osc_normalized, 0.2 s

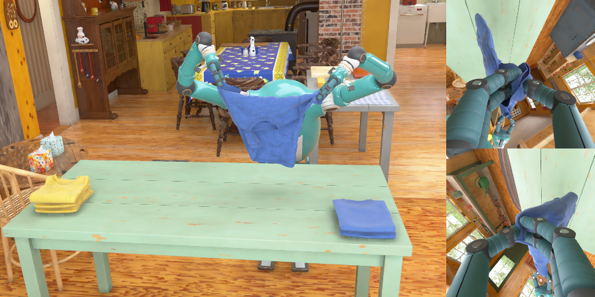R 575 -245 1229, 62 36 -69, -77 15 -62, 0, tips 0 -4 142, 12 7 145, -12 6 144. L 584 152 1175, 44 -64 -63, 88 15 45, 0, tips 0 5 142, 12 -6 144, -12 -6 144. Base. Camera 2433 51 1661, -92 -15 -35, -14 99 -4

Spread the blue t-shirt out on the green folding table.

[0.011, 0.014, -0.095, 0.028, 0.033, 0.021, 1.00, 0.000, 0.000, 0.000, 0.000, 0.000, 0.000, 0.000, 0.000, 0.000, -0.004, 0.029, 0.086, 0.045, -0.037, 0.040, 1.00, 0.000, 0.000, 0.000, 0.000, 0.000, 0.000, 0.000, 0.000, 0.000, 0.000, 0.000, 0.000]
